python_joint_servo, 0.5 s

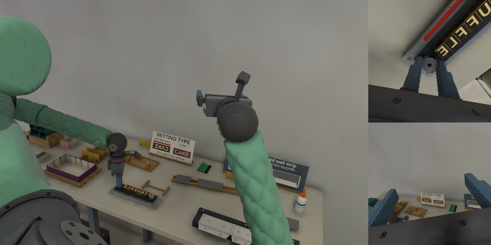R joints 45 25 -15 141 -126 72 22, 618 -67 592, 64 77 -7, 76 -64 -5, 110. L joints 55 76 -80 126 -112 76 -165, 538 398 52, 0 0 -100, -61 -79 0, 24. Torso joints 765. Camera 24 -533 859, 63 65 -43, 73 -68 4
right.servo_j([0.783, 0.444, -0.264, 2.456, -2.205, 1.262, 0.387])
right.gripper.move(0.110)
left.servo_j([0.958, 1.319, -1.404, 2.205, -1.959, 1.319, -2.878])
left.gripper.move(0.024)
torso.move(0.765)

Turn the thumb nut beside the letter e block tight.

left.servo_j([0.952, 1.318, -1.395, 2.203, -1.956, 1.321, -2.781])
left.gripper.move(0.040)
